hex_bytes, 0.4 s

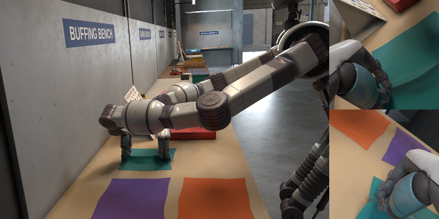R -26 540 1292, 0 100 0, -9 0 -100, 0, tips 21 51 152, 30 67 154, 6 65 153. L -215 540 1316, 0 100 0, -10 0 -99, 0, tips 22 -51 151, 30 -69 154, 6 -66 152. Base. Camera 586, -1 24 97, 100 5 0

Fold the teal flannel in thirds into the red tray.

7FC792688800800800FFF80080080080080080080080080080079C683800800800FFF800800800800800800800800800800800800
